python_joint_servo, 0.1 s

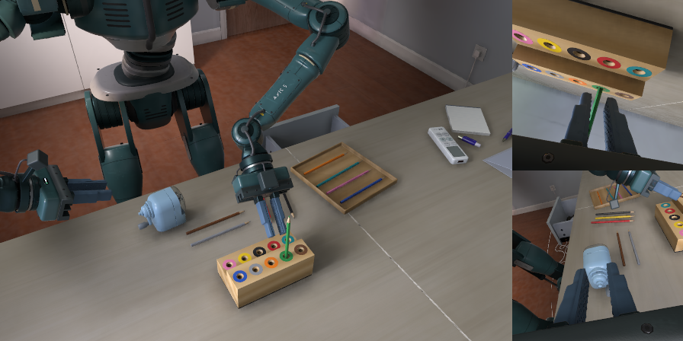R joints 52 60 -68 88 -40 69 -94, 427 -191 172, -15 90 -42, 99 16 -1, 22. L joints 80 27 -118 94 8 -56 115, 596 106 97, 83 -6 -55, 1 100 -10, 16. Torso joints 407. Base. Camera 1124 -171 762, -70 31 -65, 40 92 0
right.servo_j([0.902, 1.052, -1.194, 1.537, -0.697, 1.213, -1.644])
right.gripper.move(0.022)
left.servo_j([1.392, 0.473, -2.062, 1.634, 0.146, -0.985, 2.012])
left.gripper.move(0.016)
torso.move(0.407)
base.move(0.000, 0.000, 0.000)

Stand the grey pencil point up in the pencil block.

left.servo_j([1.391, 0.512, -2.017, 1.681, 0.234, -0.954, 2.066])
